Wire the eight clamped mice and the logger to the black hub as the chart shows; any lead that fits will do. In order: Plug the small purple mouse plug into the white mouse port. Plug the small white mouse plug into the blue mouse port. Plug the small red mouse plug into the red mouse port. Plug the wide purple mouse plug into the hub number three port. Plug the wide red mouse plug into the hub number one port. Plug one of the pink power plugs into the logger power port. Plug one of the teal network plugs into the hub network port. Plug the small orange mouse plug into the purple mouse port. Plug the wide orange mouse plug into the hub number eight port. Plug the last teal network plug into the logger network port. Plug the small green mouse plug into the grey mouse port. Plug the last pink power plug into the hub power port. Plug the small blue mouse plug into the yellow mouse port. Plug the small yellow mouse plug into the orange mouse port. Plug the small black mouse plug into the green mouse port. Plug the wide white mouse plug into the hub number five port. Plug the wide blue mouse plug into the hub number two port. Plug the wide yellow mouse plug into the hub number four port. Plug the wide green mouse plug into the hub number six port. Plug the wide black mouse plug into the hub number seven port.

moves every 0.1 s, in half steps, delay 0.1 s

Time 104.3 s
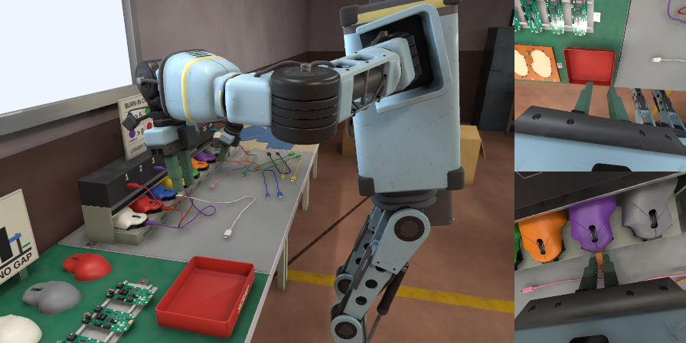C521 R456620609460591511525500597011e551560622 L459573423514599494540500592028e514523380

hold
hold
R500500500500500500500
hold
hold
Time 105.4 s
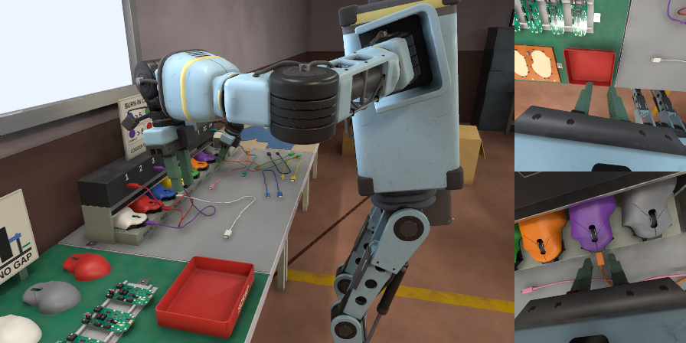C521 R456620609459590511525500597029e552560622 L459573423514599494540500592028e514523380

R500478500
R502452500
R506422500
R512402499
R518396516500508498500
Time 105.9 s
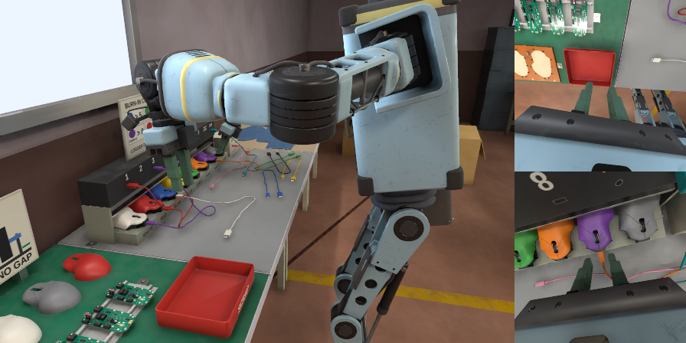C521 R457604609459590511525500597029e553556627 L459573423514599494540500592028e514523380

R524404537500520498500
R530436569499534496500e516466531
R534474595497546495500
R534496611497554495500
R535502613497554497500
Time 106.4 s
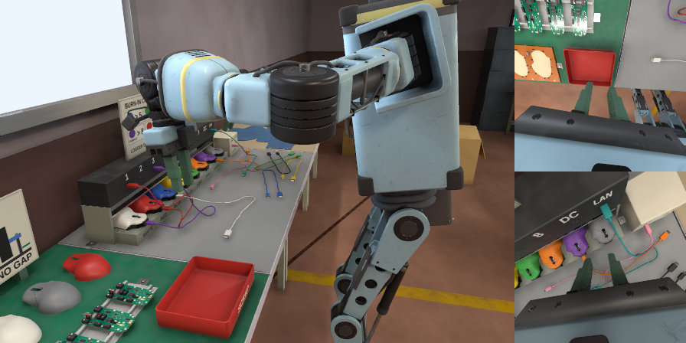C521 R465590628467592522556500583029e558549634 L459573423514599494540500592028e514523380

R532508610499554496500
R534518609499554496500
R532534603497550497500
R531548599497548497500e502500501
R530558596498546499500
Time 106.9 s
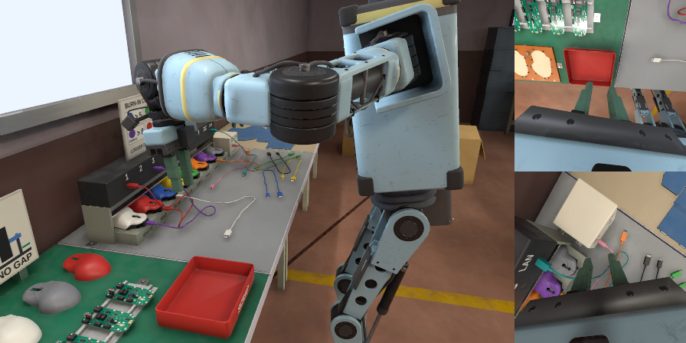C521 R474597656483593531588500548029e560548636 L459573423514599494540500592028e514523380

R530562594498546499500
R528566588498544499500
R525566582498542499500
R517562560498530500500
R510554531500516500500
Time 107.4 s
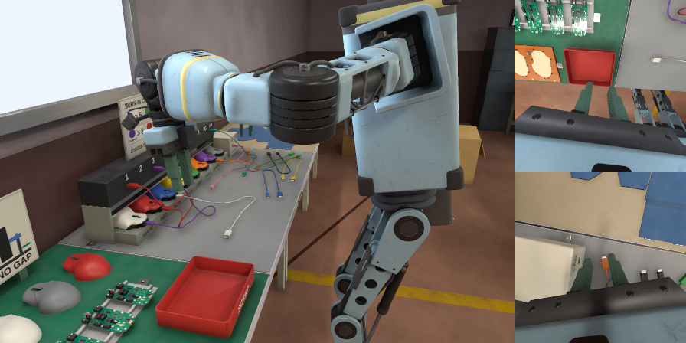C521 R481614679496595532599500511029e553550630 L459573423514599494540500592028e514523380

R504534509
R498512500
hold
hold
R502512483
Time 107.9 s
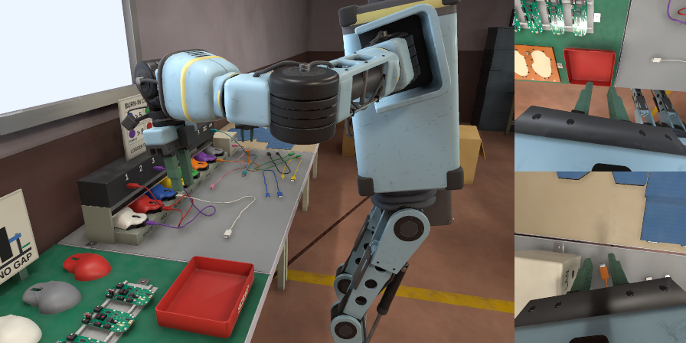C521 R481618680497595533600500509029e550551628 L459573423514599494540500592028e514523380

R503526464500498502500
R503536454
R501538456500498500500
R501534471
R501526487
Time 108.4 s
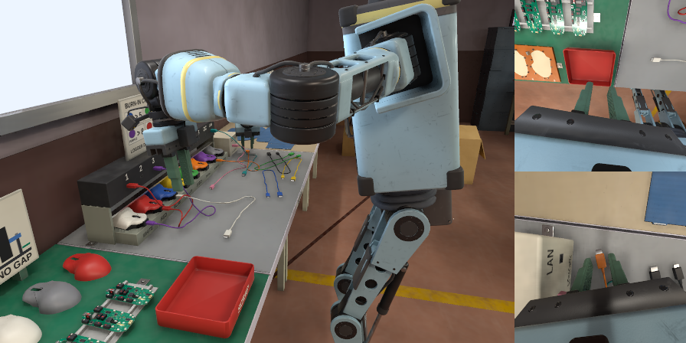C521 R482627670496594533599500510029e554557627 L459573423514599494540500592028e514523380

R502514500
hold
R500500500
hold
R500500500500500500470
R500500500
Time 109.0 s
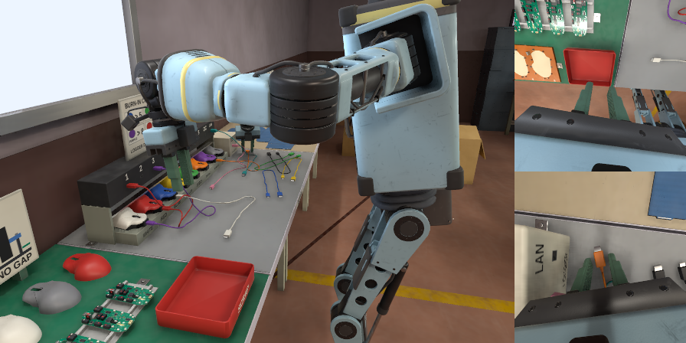C521 R482629670496594533599500510028e554557626 L459573423514599494540500592028e514523380

hold
hold
R500496500
R500472500
R498444499500498500500e519478526
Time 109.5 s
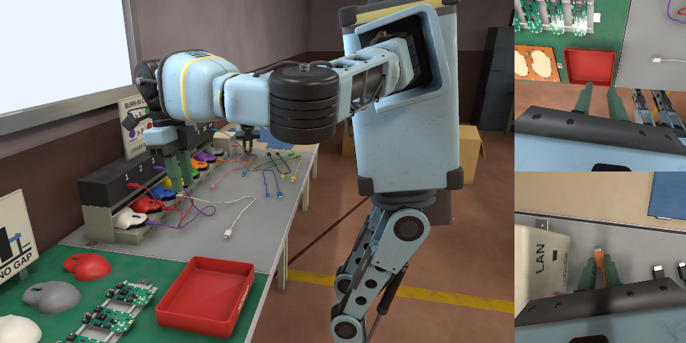C521 R482626670496594533599500510015e555557627 L459573423514599494540500592028e514523380

R492416485500492502500e525470533
R486402468500482500500e524470531
R477402448500472500500
R470414431502464500500
R465418420504460501500
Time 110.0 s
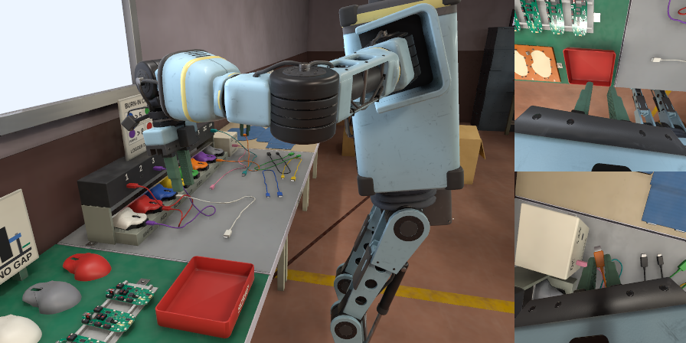C521 R477603659489594533595501530015e560550635 L459573423514599494540500592028e514523380

R465424418502456501500
R463442408502452501500
R459462401502448501500
R455484394503444503500e478500487
R454492392503444503500e476502485
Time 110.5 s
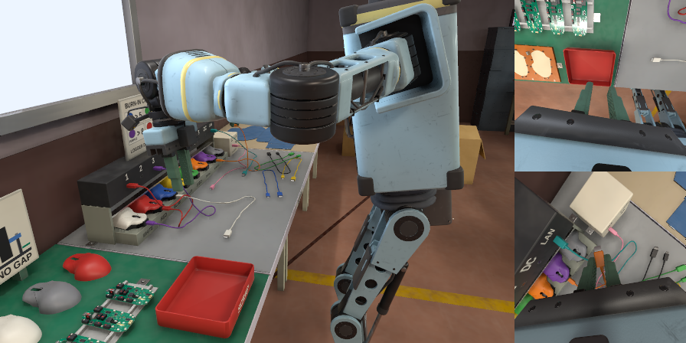C521 R467590634474592528572500569015e557548634 L459573423514599494540500592028e514523380

R454496390503442503500e472506480
R454500390501442504500e469508475
R447500398501446506500
R443510411501452504500
R444518450500470502500
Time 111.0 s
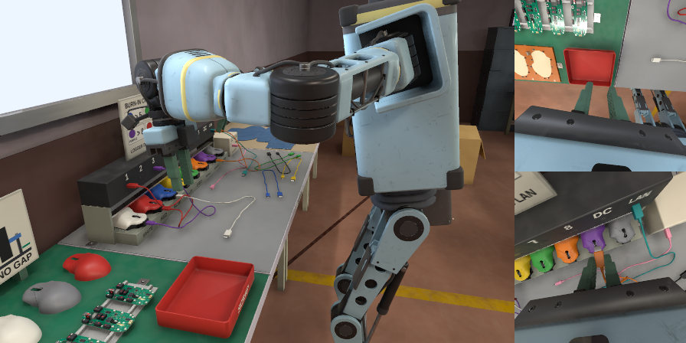C521 R454590607460591513530500595015e547550626 L459573423514599494540500592028e514523380

R449520486500488502500
R470516503
hold
hold
hold
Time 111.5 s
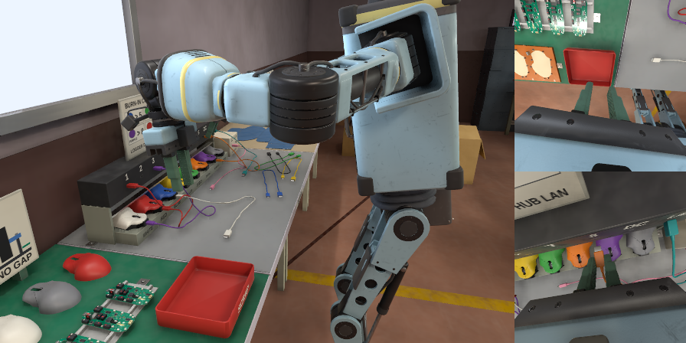C521 R447593606459590511525500597015e543550622 L459573423514599494540500592028e514523380

hold
R490510502
R483516504
R480512503
R481504505
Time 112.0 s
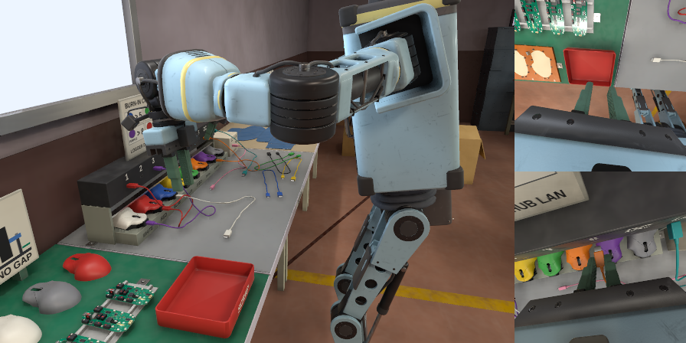C521 R444595606459591511525500597015e541551619 L459573423514599494540500592028e514523380

R484504504
R486506503
R479506505
R471504507
R479504505
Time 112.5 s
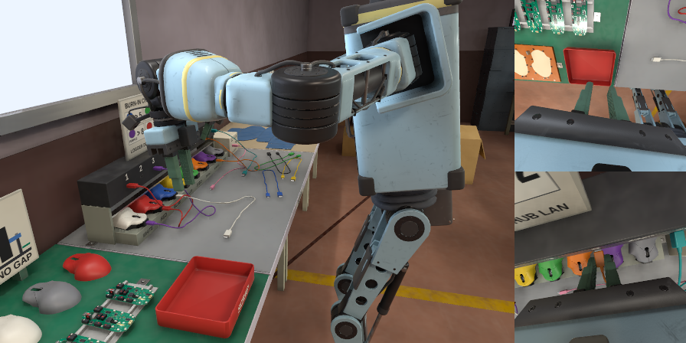C521 R440595607460591510525500597016e537549616 L460573422514599494540500592028e514523380

R492504502
hold
hold
R492504502
hold
R498502500500500500500
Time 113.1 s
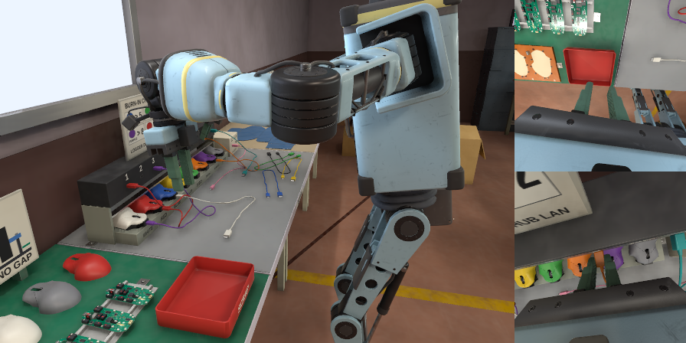C521 R440595607459591511525500597015e537550616 L460573422514599494540500592028e514523380

hold
hold
hold
R500500500
hold
hold
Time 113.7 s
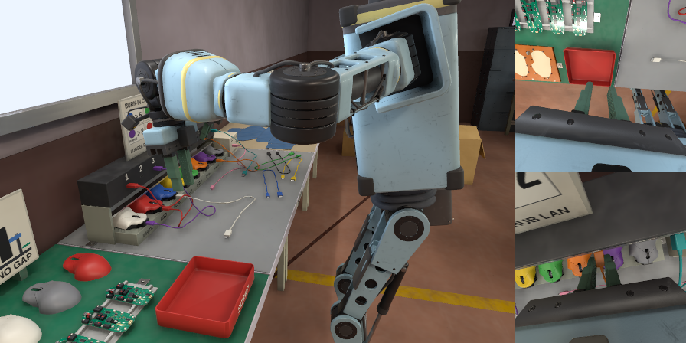C521 R440595607459591511525500597015e538550617 L459573423514599494540500592028e514523380

hold
R500500500500500500512
hold
hold
hold
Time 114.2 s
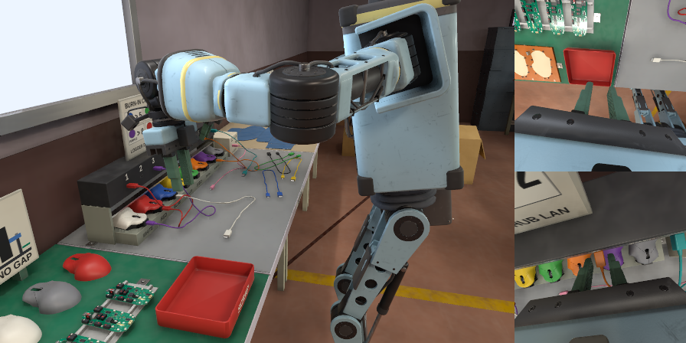C521 R440595607459591511525500597027e538550617 L459573423514599494540500592028e514523380

hold
R506486499500498502500
R514464497499496502500
R533462494498474500500
R557478488500444500500
R572498484500424500500
